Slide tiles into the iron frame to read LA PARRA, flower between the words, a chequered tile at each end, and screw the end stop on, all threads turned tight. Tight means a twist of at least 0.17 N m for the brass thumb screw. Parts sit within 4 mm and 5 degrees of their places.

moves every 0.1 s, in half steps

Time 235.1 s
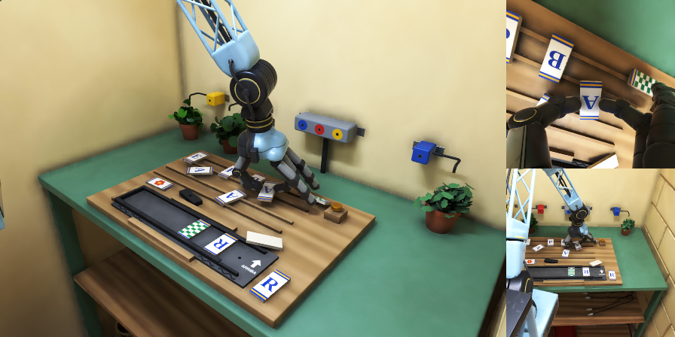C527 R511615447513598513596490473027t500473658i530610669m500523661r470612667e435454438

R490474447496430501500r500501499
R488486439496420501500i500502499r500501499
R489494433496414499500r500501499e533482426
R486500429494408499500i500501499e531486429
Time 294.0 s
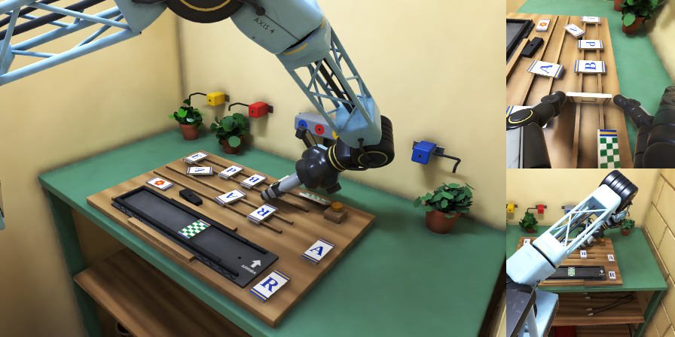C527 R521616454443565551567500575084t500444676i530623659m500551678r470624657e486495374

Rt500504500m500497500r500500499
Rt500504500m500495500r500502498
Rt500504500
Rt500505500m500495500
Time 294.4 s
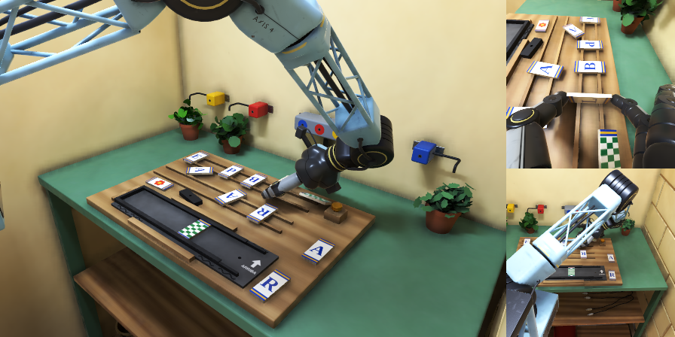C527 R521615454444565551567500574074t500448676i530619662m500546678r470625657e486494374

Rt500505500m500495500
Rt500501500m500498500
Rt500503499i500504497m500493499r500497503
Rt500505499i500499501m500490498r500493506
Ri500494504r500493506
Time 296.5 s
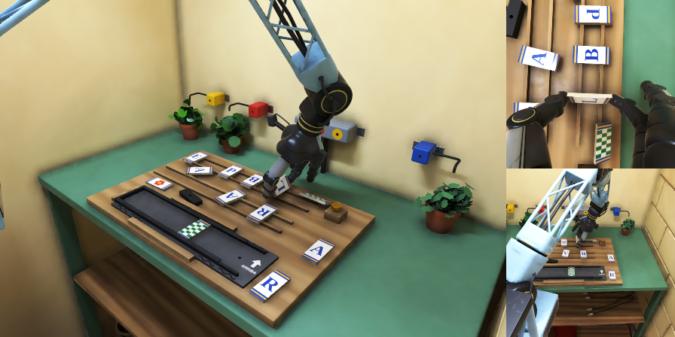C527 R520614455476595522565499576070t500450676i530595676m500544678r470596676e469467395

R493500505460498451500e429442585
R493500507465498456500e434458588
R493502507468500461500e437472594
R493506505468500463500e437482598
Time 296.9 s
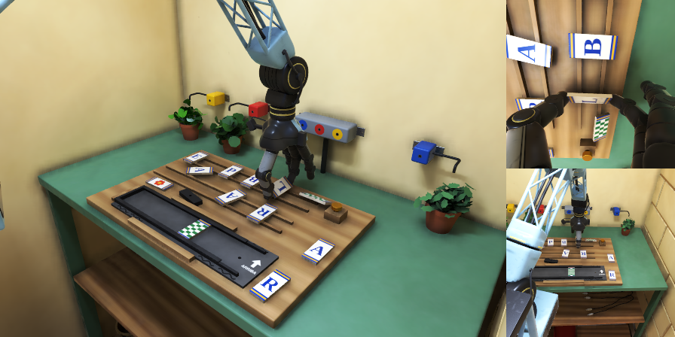C527 R519615455505600498565498576070t500450676i530595676m500544678r470595676e457458411

R493506505470500463500e436492602
R493508505471500465500e437502604
R495508505471500465500e437512606
R495510505471500465500e439522606
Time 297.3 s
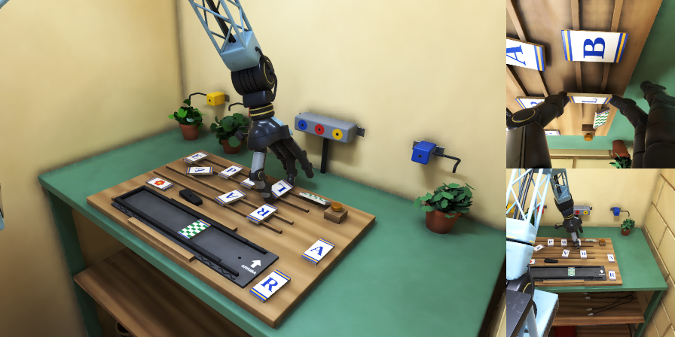C527 R519616456527594479564498576070t500450676i530595676m500544678r470595676e446458430

R495510505471500467500e442530601
R494508503474500468500e443536597
R496508503476500472500e444538590
R496504503482498479500e451532573
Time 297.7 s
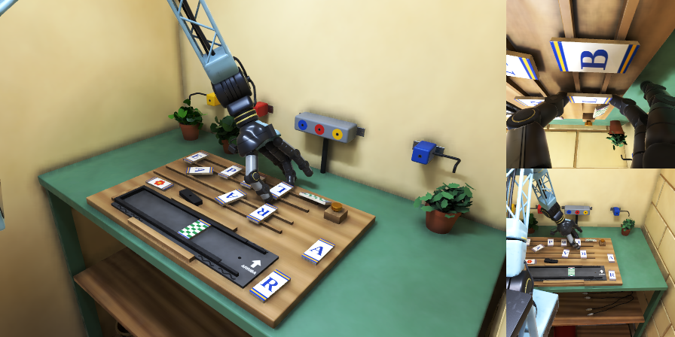C527 R518618456545582464564498577070t500450676i530595676m500544678r470595676e435464448

R498504502489498486500e462524554
R502502500495500493500
hold
hold
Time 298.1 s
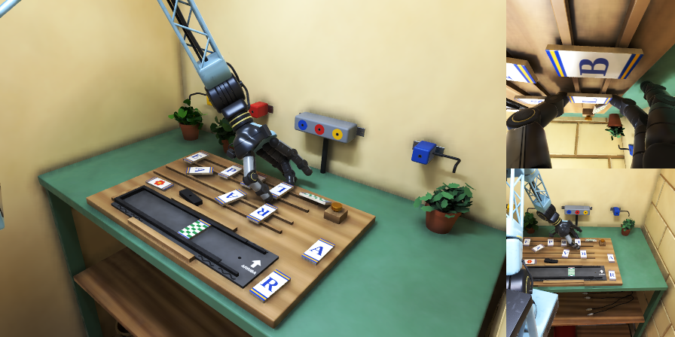C527 R518618457550577460564498577070t500450676i530595676m500544678r470595676e431467455

hold
hold
hold
R500502498
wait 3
R500504498
R500508498t500504499m500493499
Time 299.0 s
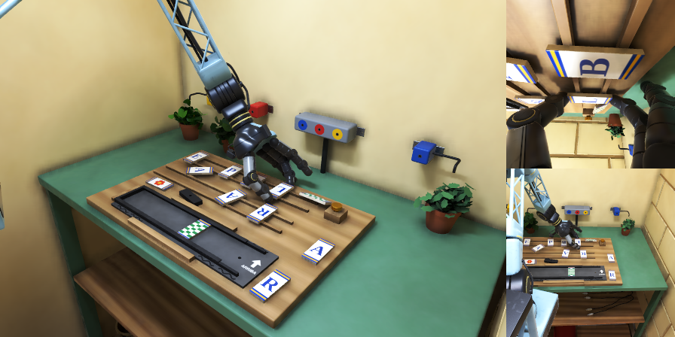C527 R518618456550577460564499577070t500450676i530595676m500544678r470595676e431467455

Rt500501500m500497500
Rt500499500m500499500
Rm500501500
Rt500499501
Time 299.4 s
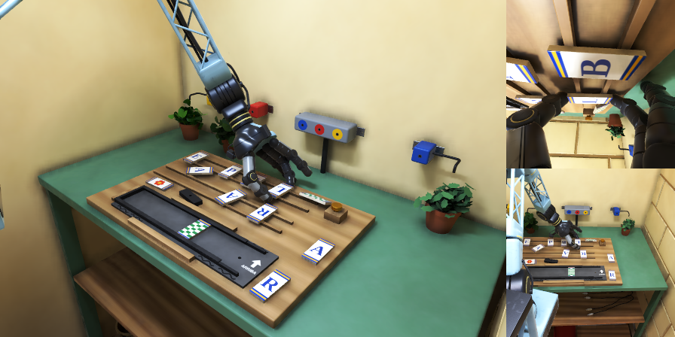C527 R518618456550577459564500577073t500449675i530595676m500546678r470595676e431467455

Rt500498501m500501500
Rt500485501i500529481m500496500r500529481
R502506500t500489501i500524486m500491499r500524486
R502502498i500508496m500499500r500508496
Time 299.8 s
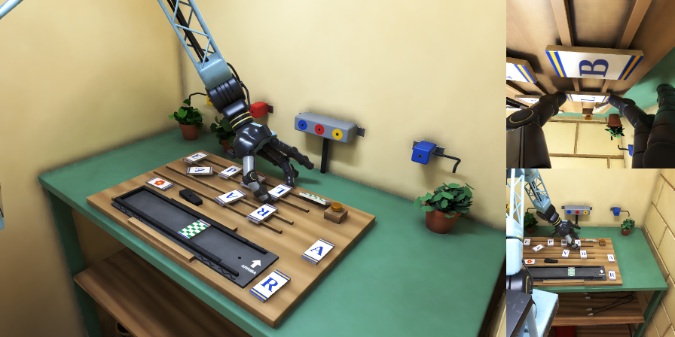C527 R518618457550577459564500577074t500443676i530617663m500541678r470617663e431467455

R499496496t500495500i500492505m500502500r500492505
R499488496t500501499i500508493m500514500r500508493
R502480498505500503500t500504499
R502476500510500510500m500508500r500511492
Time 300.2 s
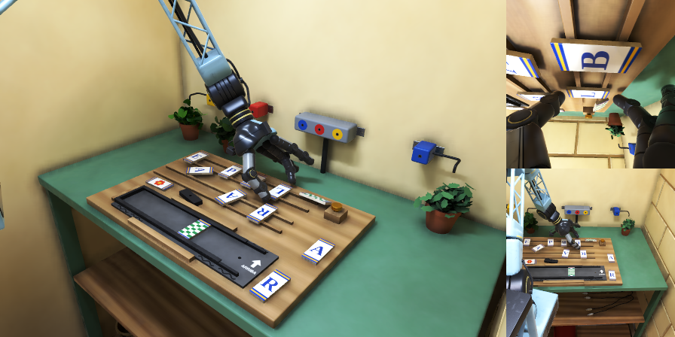C527 R518615456549578461564499577087t500442676i530622659m500553678r470622659e430465453

R505476495519500523500r500505496e530456433
R507474495525500532500e540454413
R509478494527500535500e552460402
R507486497527500535500e558470399
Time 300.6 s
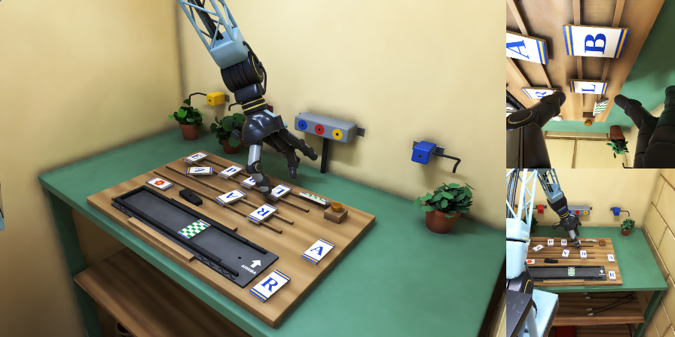C527 R519611456532591474564499577088t500443676i530624657m500554678r470625657e437457438

R507488497529500533500e562480400
R507490495529502535500e562490400
R509486494529502535500e563498402
R507490495527500534500e558506411
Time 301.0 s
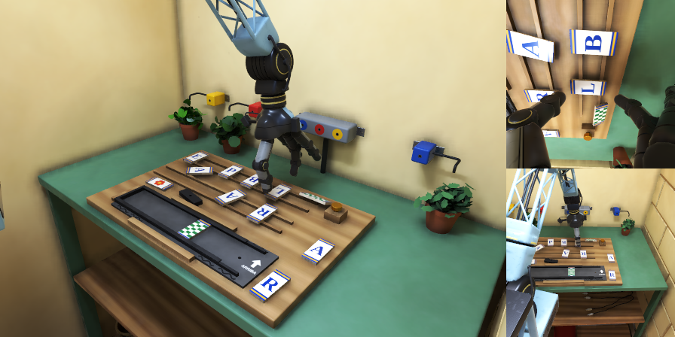C527 R519609455510599492564500577088t500443676i530624657m500554678r470625657e448454420

R504492497521500524500
R502496498513500516500
R500498502508500509500
hold
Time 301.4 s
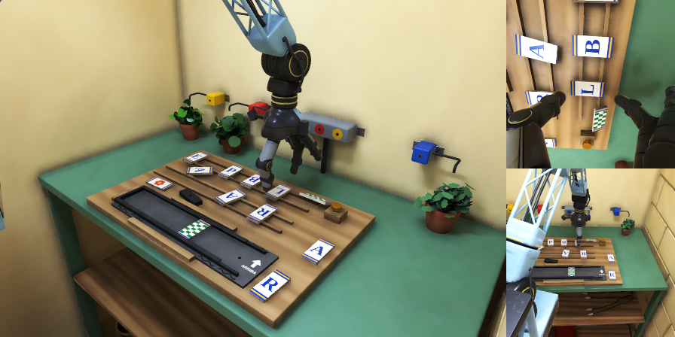C527 R520608455501600500564500577088t500443676i530624657m500554678r470625657e454455410

hold
hold
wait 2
Rt500496501m500505501
Rt500488503m500515502
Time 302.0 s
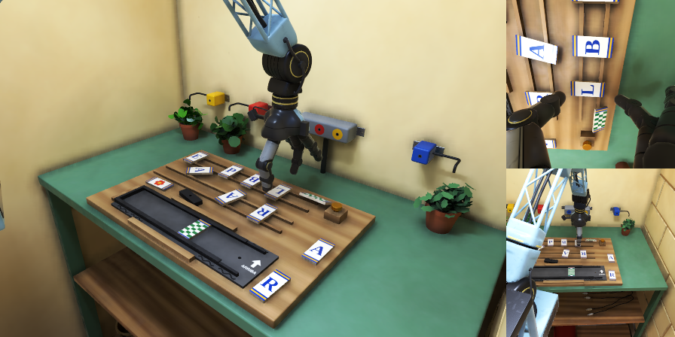C527 R520608455501600500564500577090t500442676i530624657m500555678r470625657e455456409

Rt500472502m500528501
Rt500473500m500528499
Rt500481499m500516499
Rt500491498m500510498
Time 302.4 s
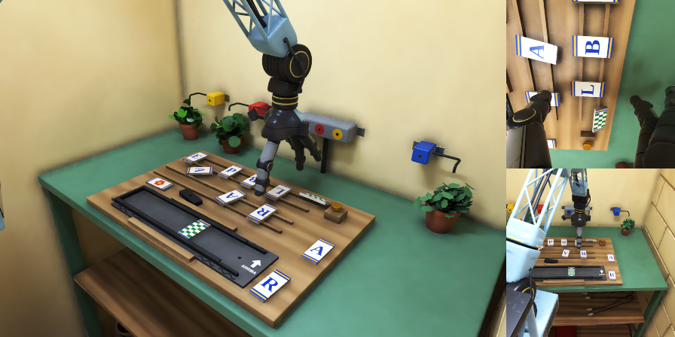C527 R520608455501600500564500577149t500414678i530624657m500586679r470625657e455456409

Rt500495499
Rt500495498
Rt500498499m500499500
R500494500t500503499m500495500
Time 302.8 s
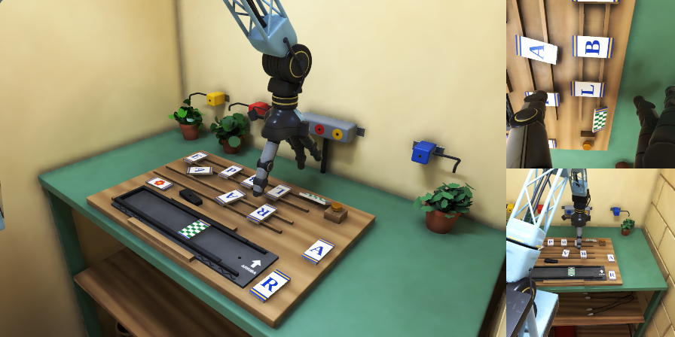C527 R520608455501600500564500577152t500409677i530624657m500590678r470625657e455456409

R500486500t500507499m500492500
R500486500t500509499m500490499
R500490500500498500500t500510500m500490500
R500496500500492500500t500509500m500490500
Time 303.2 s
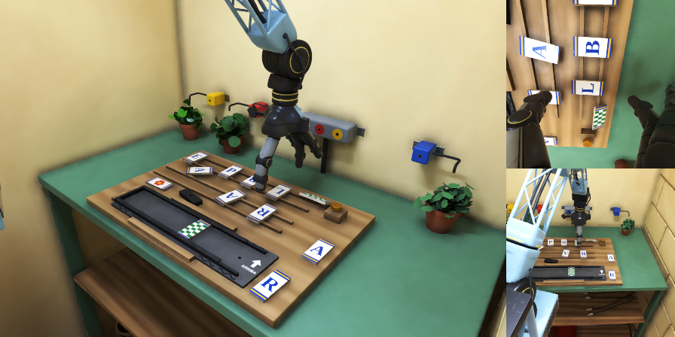C527 R520606455501600500564499577135t500419676i530624657m500578678r470625657e454454409

R500498498500484500500t500508500m500490500
R498500498500474500500t500506500m500489500
R498500498500468500500t500506500m500489500
R500500498500462500500t500507499m500489500
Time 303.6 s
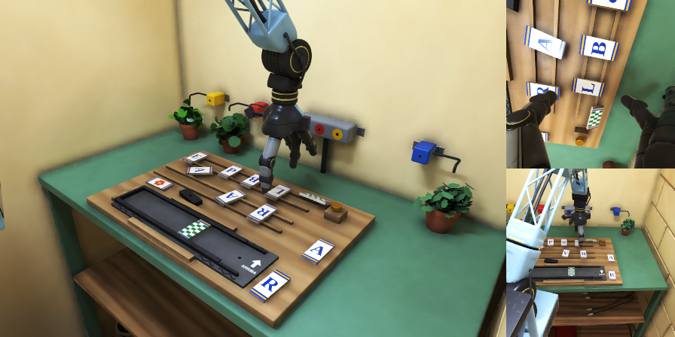C527 R519606455501600500550500587113t500428677i530624657m500564678r470625657e455454406

R498500500500460500500t500508499m500489500
R500500498500458500500t500508499m500489500
R498500500502458500500t500508500m500489500
R498500498502458500500t500509500m500489495
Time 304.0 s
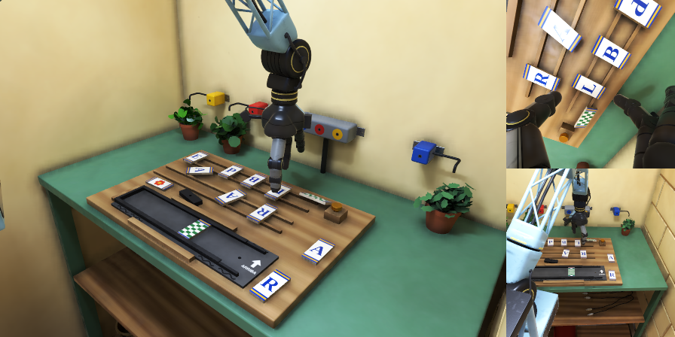C527 R519606455501600500522499598091t500436676i530624657m500551678r470625657e457455403

R498500498500460500500t500509500m500489489
R498500500500458500500t500510500m500489486
R500500500500458500500t500509500m500490487
R498500498500458500500t500509497m500491493
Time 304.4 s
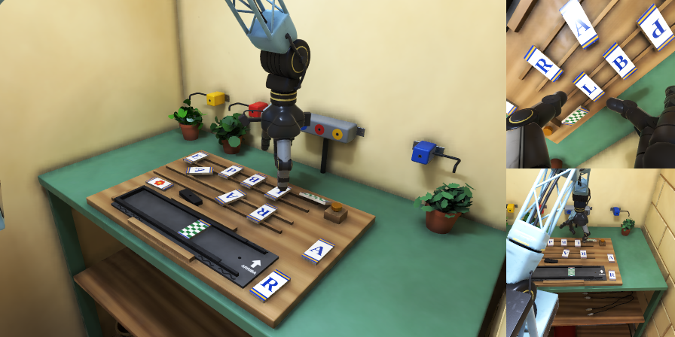C527 R519606455501600501492499600065t500447676i530624657m500535663r470625657e459456399

R500500498500460500500t500510491m500497497
R498500500502460500500t500511487m500497499
R498500500502458502500t500511485m500497499
R498500498500458502500t500510490m500497500
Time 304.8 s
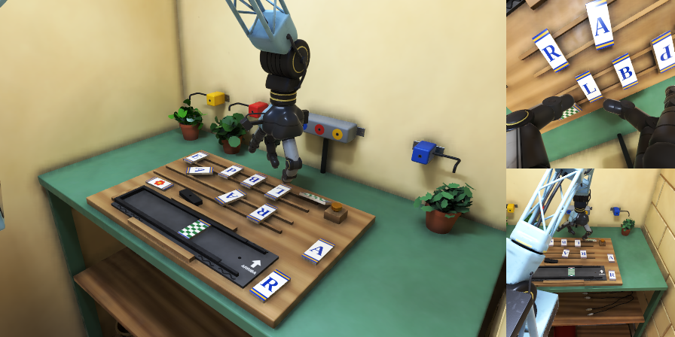C527 R518606455500600501463499593045t500462663i530624657m500530660r470625657e461457394

R498500500500458500500t500508495
R500506498500460500500t500498504i500499501m500495498r500498502
R498512498500460500500t500494504i500501500m500499500r500500501
R500528498500462500500t500498499m500501500
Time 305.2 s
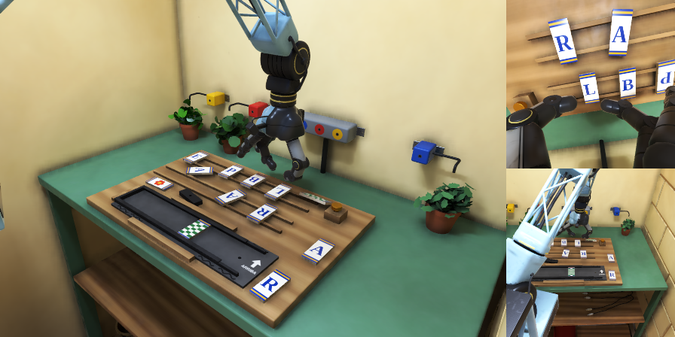C527 R518607454500600501437499578038t500464661i530624657m500526659r470624657e463459391

R498540500502468500500t500503497m500502501
R498538500500478500500
R500526500500486500500r500501499
R498512500t500504500
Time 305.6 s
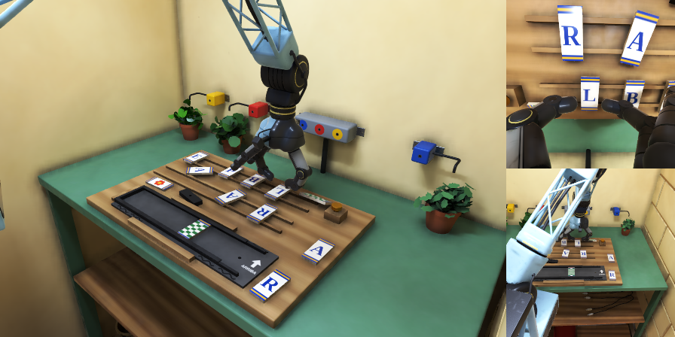C527 R518614455499600501424499566038t500467658i530625657m500528660r470623658e467464390

R500504500500498500500t500503500r500502498
hold
hold
hold
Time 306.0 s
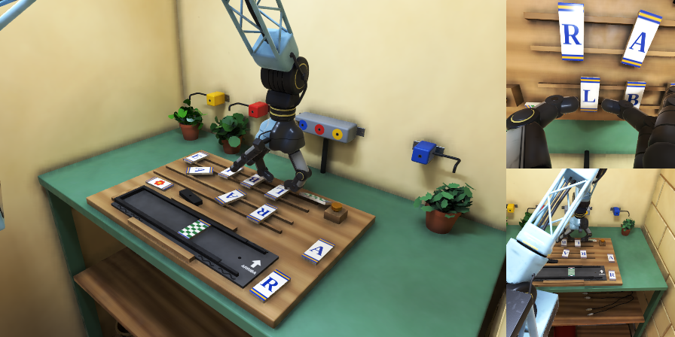C527 R518615455499600501424499565035t500469658i530625657m500528660r470623659e468464391

hold
hold
R500498500
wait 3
R500508500
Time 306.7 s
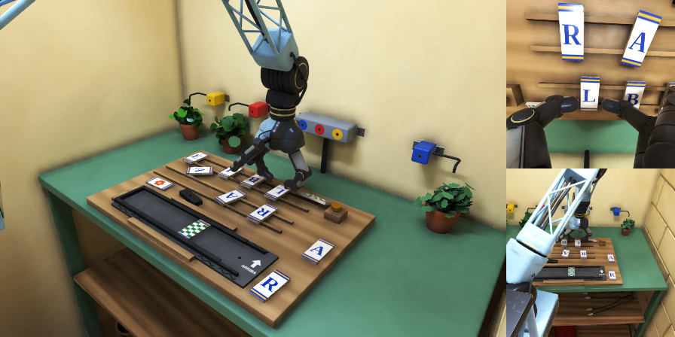C527 R518614455499600501424499565035t500469658i530625657m500528660r470623659e468464390

R500516500500498500500
R500524500
R500524500t500501500m500498500r500502498
R498518500t500501499i500499501
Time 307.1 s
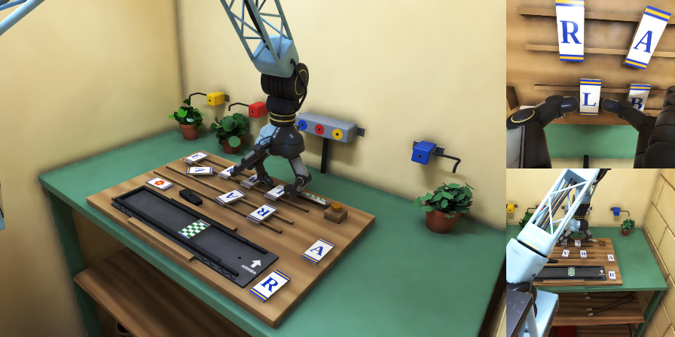C527 R518618455499600501423499564035t500469658i530625657m500528660r470623659e469466391

R498510500t500503499i500495504m500495499r500499501
Rt500500499i500499500m500499500r500503497
Rt500502500i500499500m500497499r500502498
R500500500t500501501i500503497m500499501r500503497
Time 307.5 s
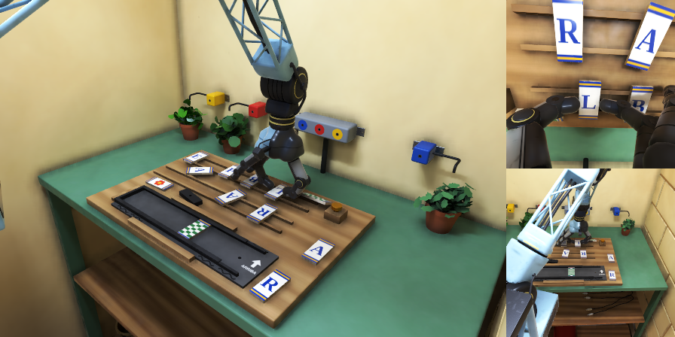C527 R518620455499600501423499564030t500471657i530622659m500524660r470622660e470467392

Rt500504501m500496501
Rt500505500i500502499m500496500
Rt500505500m500495500
Rt500501498i500499501m500497498r500503497
